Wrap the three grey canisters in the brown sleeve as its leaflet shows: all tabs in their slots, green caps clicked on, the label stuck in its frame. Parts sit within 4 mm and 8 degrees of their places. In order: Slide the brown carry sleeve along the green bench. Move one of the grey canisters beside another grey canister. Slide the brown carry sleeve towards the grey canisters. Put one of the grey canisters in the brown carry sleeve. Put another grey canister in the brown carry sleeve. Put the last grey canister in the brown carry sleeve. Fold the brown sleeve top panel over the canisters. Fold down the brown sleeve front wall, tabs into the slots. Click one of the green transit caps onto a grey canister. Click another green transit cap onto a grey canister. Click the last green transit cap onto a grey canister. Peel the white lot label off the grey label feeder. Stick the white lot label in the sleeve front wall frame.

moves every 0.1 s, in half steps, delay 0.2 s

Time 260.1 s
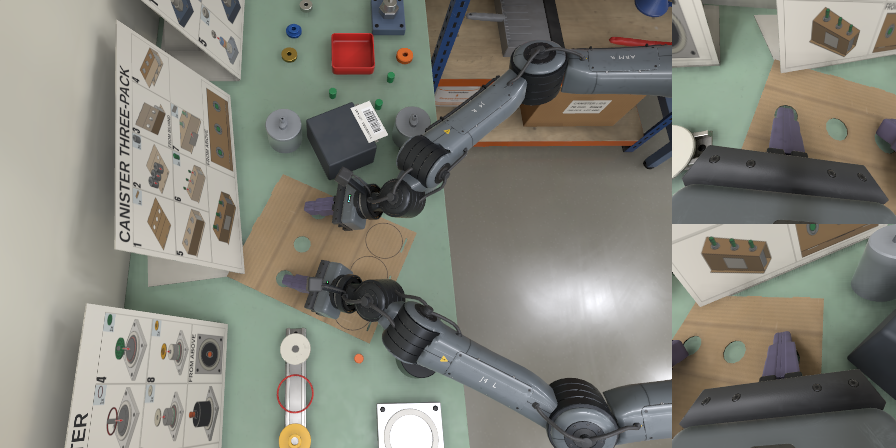C571 R488732337419558512514500599000e596685389 L478732298423558527532499595000e596695237

R487508499 L503512487
R487508499 L503512487
R487508499 L503512487
R487508499 L503512487
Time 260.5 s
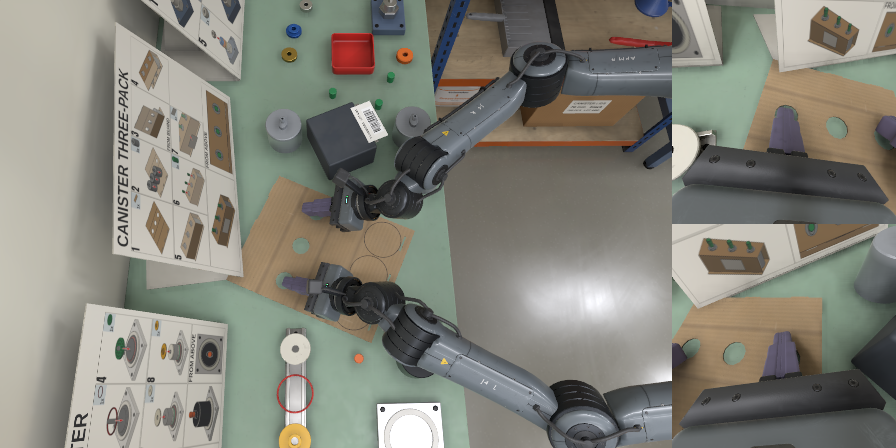C571 R486732336419558512514500599000e595685387 L478732297423558526532499595000e596695236

R487508499 L503512487
R486508498 L503512487
R501500498500500500500 L500500500500500500500
R503500500
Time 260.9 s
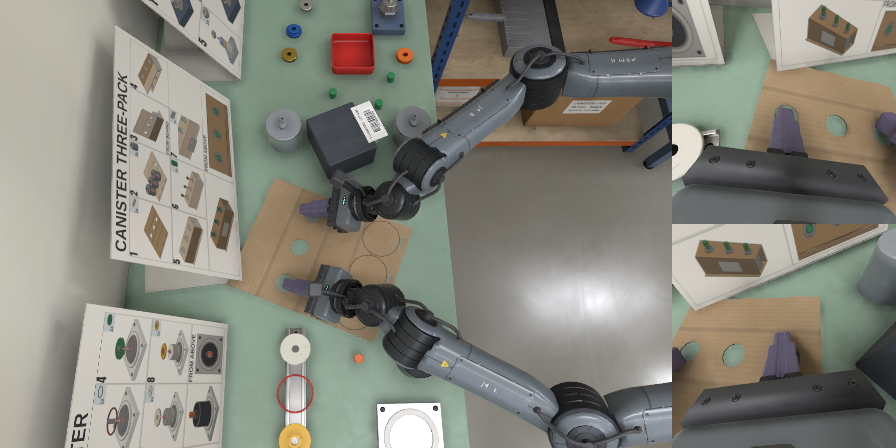C571 R485732336419558512515500599000e595685386 L478732296423558526532499595000e596695236

hold
hold
hold
hold
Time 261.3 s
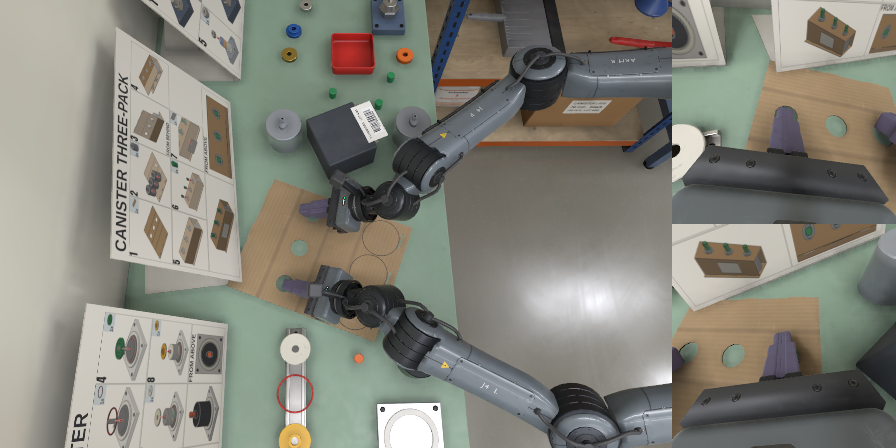C571 R485732336419558512515500599000e595685386 L478732296423558526532499595000e596695235

hold
hold
hold
hold
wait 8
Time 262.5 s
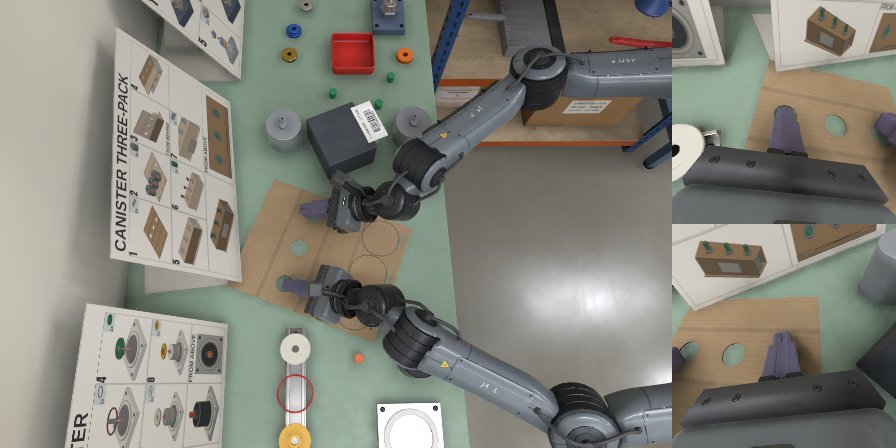C571 R485732336419558512515500599000e595685386 L478732296423558526532499595000e596695236

hold
hold
hold
hold
hold
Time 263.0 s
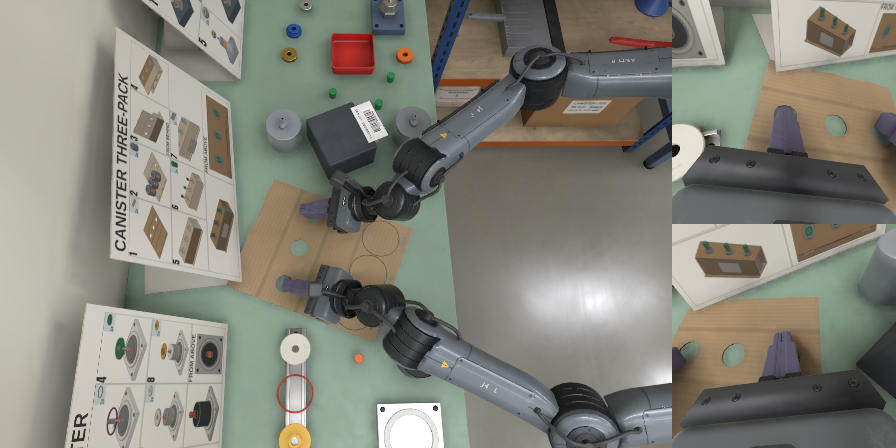C571 R485732336419558512515500599000e595685386 L478732296423558526532499595000e596695236

hold
hold
hold
hold
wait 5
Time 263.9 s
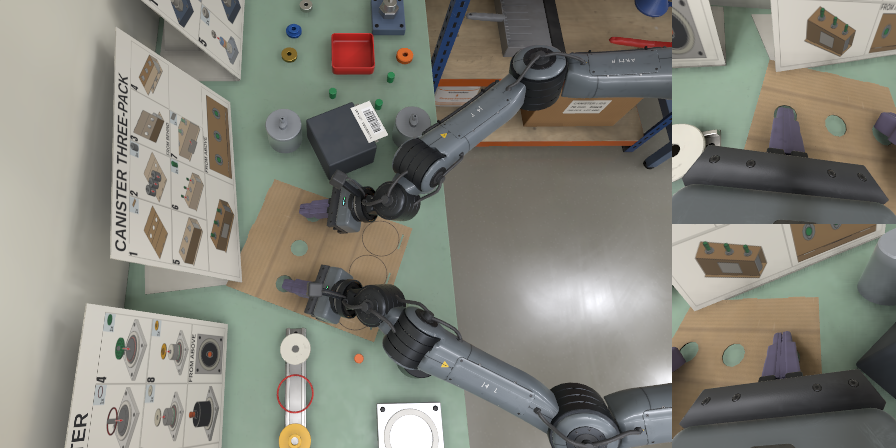C571 R485732336419558512515500599000e595685386 L478732296423558526532499595000e596695236

hold
hold
hold
hold
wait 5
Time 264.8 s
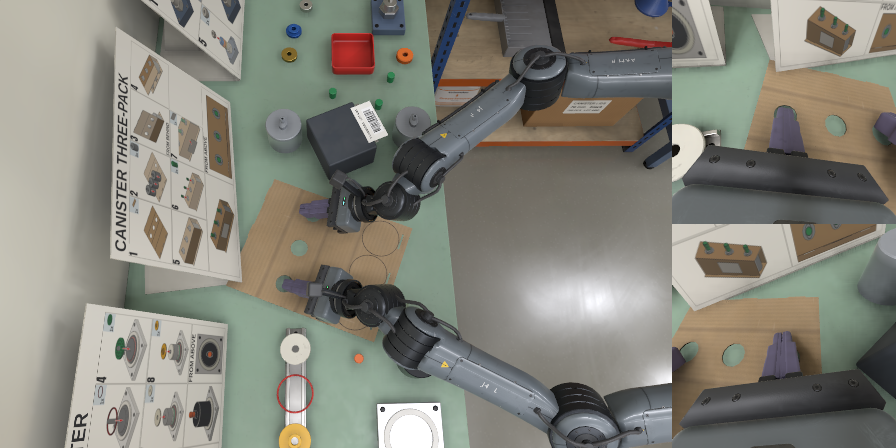C571 R485732336419558512515500599000e595685386 L478732296423558526532499595000e596695236

hold
hold
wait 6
R500504500 L500498500
L500492500
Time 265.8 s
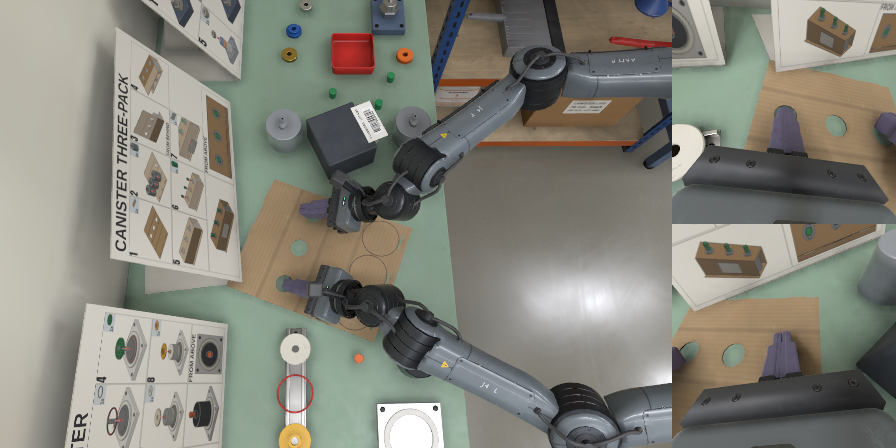C571 R485732336419558512515500599000e595685386 L478732296423558526532499595000e596695236

R500506500 L500488500
R499506502 L500486500
R497508500 L498492499
R497510500 L496496499
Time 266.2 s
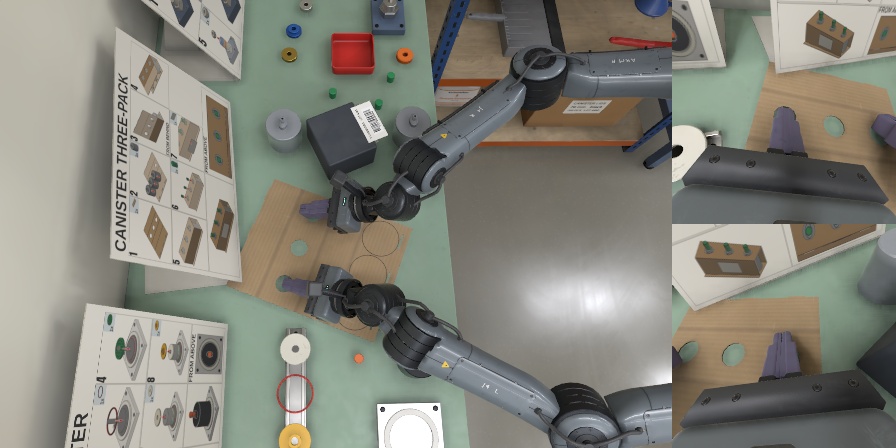C571 R486732336419558512515500599000e595685386 L479730296423558526532499595000e596694235

L493498499500498503500
R496510502 L491498498
R494510500 L494498498500498500500
R494510500500500500500 L493496496500498500500
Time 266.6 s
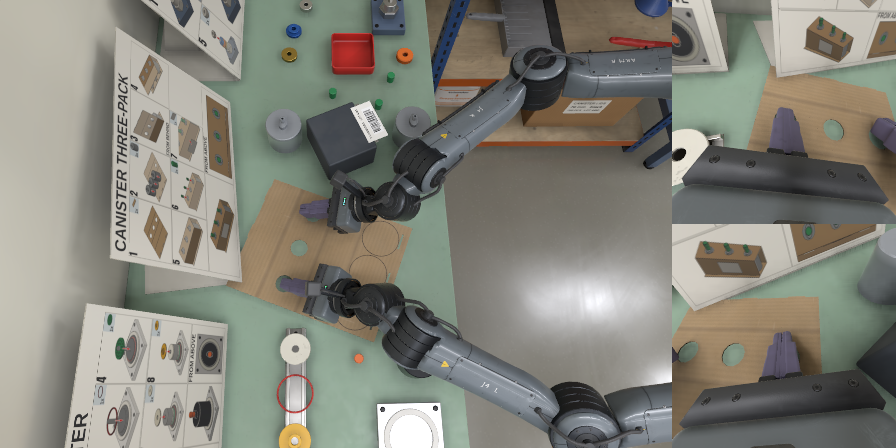C571 R486732336419558512515500599000e595685386 L477729296422558526531500595000e596694236

R493510502 L491496498
R492510501 L493498496500498503500
L493496496
R493510502500498503500 L493498496
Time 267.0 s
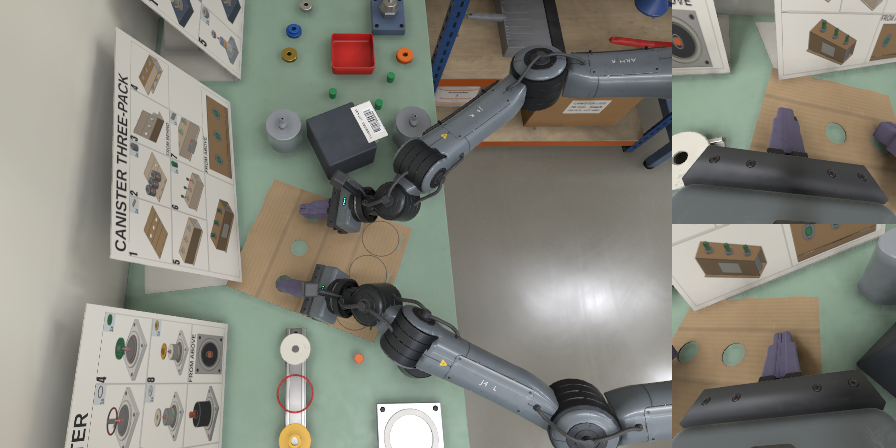C571 R485732336419557512515500599000e595685386 L476729295422557525530500595000e595693237

R492510501 L491496498500498500500
R490510502 L493498499
hold
R490510502 L496498499500500503500
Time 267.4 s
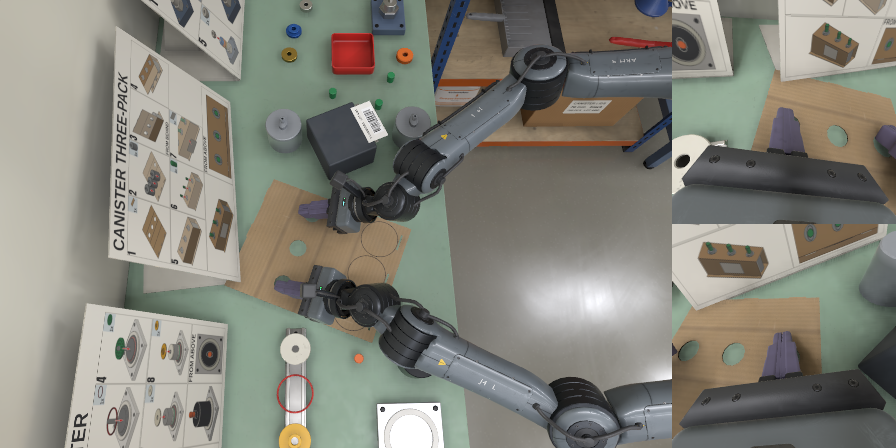C571 R485732335418556511514500599000e595685386 L475729295421557524529500596000e595693238

R490510502
R490510502
R492510503
R492510503 L498498499
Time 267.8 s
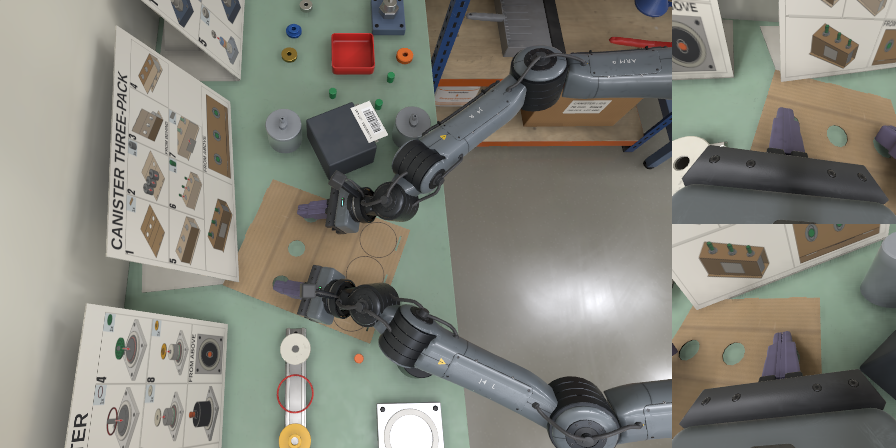C571 R484732335418556511514500599000e595684385 L475729295421556524529500596000e595693238

R492510503
R492510503500500503500
hold
hold
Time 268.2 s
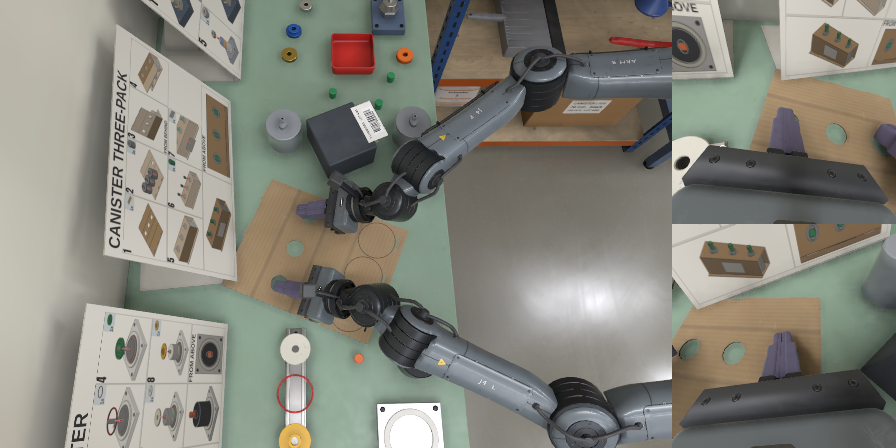C571 R484732335418556511514500599000e595684385 L475729295421556524529500596000e595693238

R490510505
R489510504
hold
R489510504
hold
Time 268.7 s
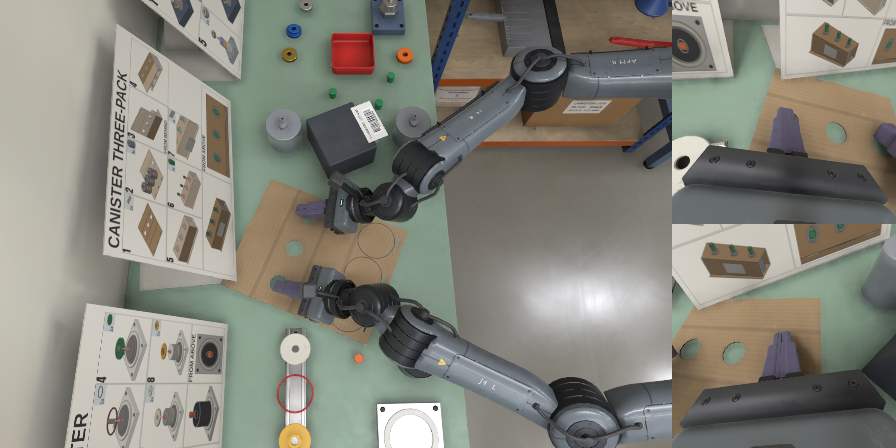C571 R484732335417555511514500599000e595684385 L475729295421556524529500596000e595693238

R488510505500500503500
hold
R488510505
hold
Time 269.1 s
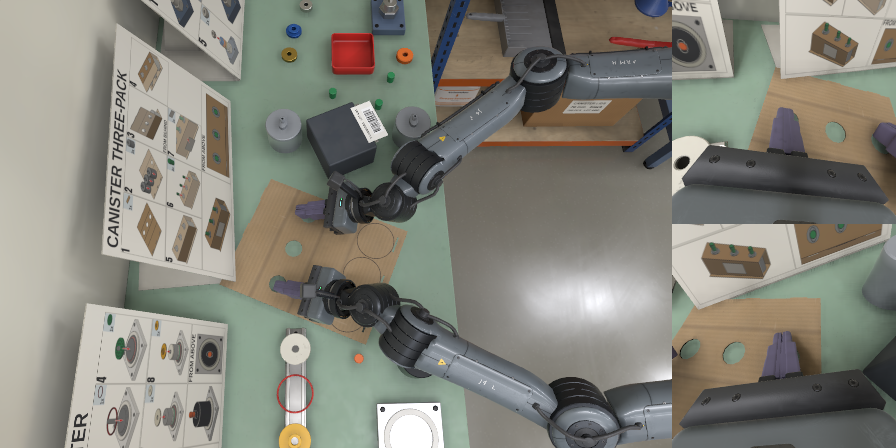C571 R483732335417555511513500599000e595684385 L475729295421556524529500596000e595693238

R488510505
R488510505
R488510505502498501500
hold
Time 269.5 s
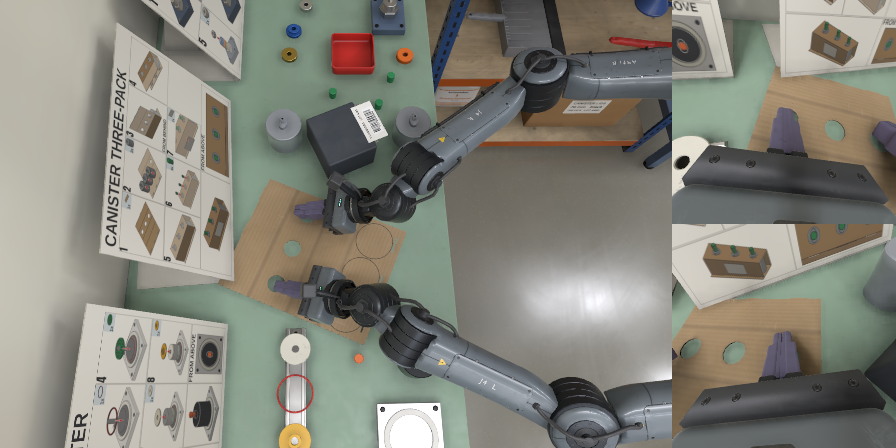C571 R483732335417555511513500599000e595684385 L475729295421556524529500596000e595693238

R488510505499500502500
R488510505
R488510505
R488510505502500501500
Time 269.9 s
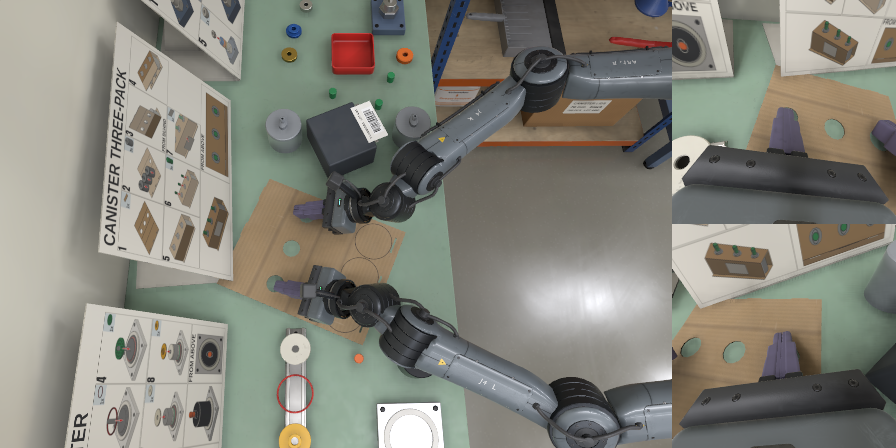C571 R482732335416554510513500599000e595684385 L475729295421556524529500596000e595693238

R490510505
R490510505
R489510506
R488510505
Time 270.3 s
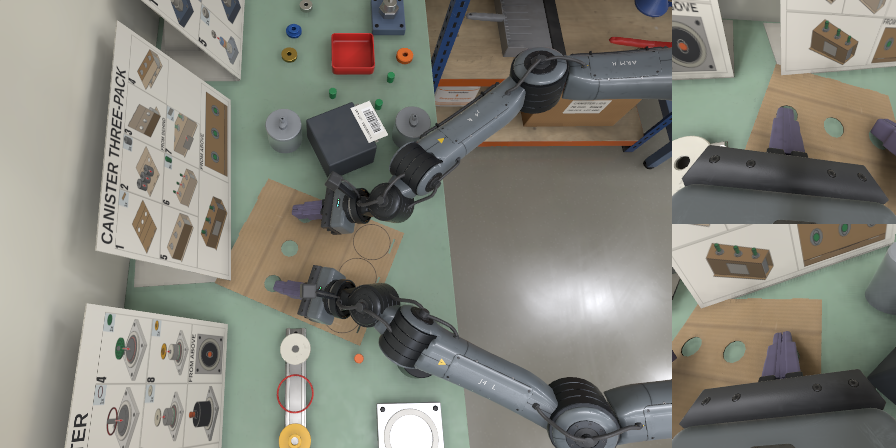C571 R482732335416553511513500599000e595684384 L475729294421556524529500596000e595693238

hold
R490510505500500503500
R490510505
R489510504
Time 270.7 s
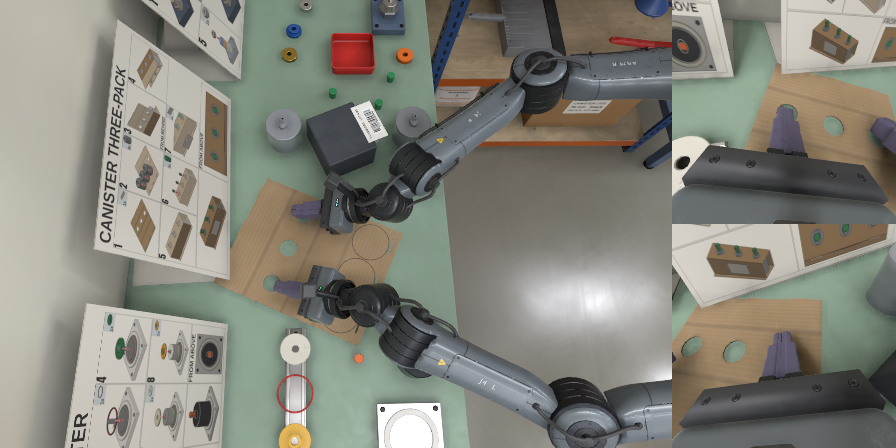C571 R481732335416553511513500599000e595684384 L475729294421556524529500596000e595693238

R488510505
hold
R489510504
R488510505
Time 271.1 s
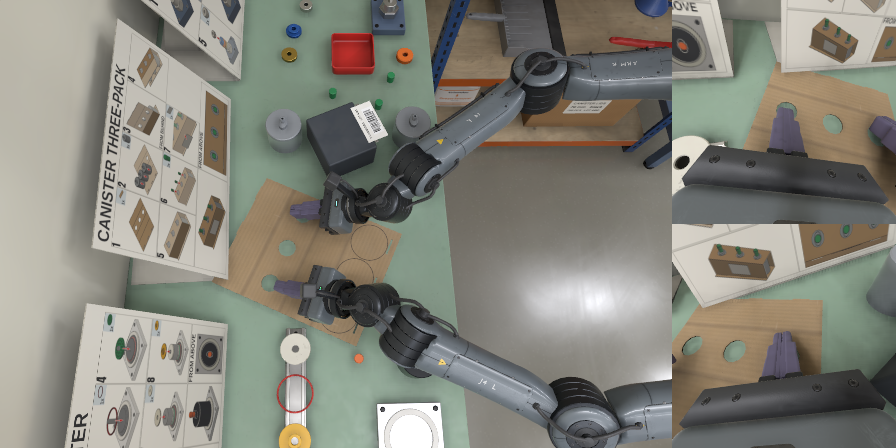C571 R480732335416552511513500599000e595684384 L475729295421556524529500596000e595693238

R498498499
hold
hold
R500500500
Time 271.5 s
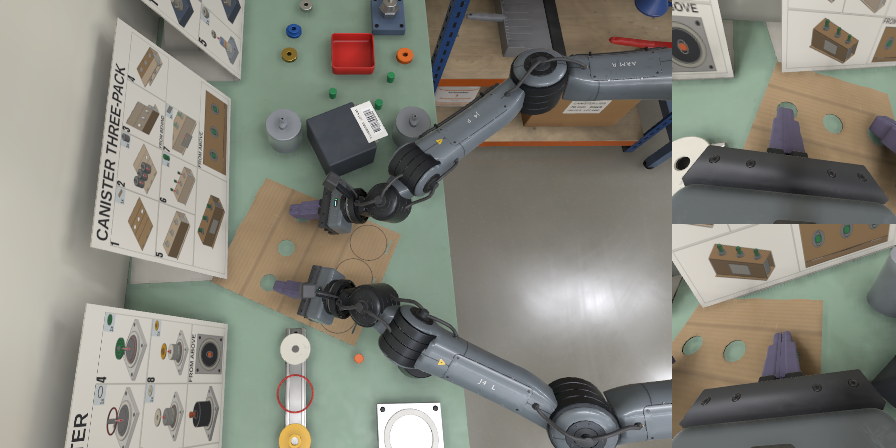C571 R480732335416553511513500599000e594684383 L474728294421556524529500596000e595693238

hold
hold
hold
hold
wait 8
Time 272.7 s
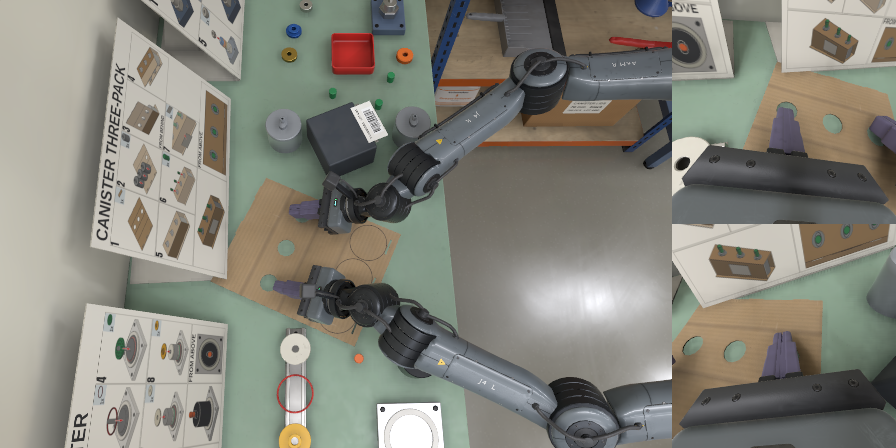C571 R480732335416552511513500599000e594684383 L474728295421556524529500596000e595693238

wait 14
R497502500
hold
hold
hold
R499502502
R499504502
hold
hold
R497504503
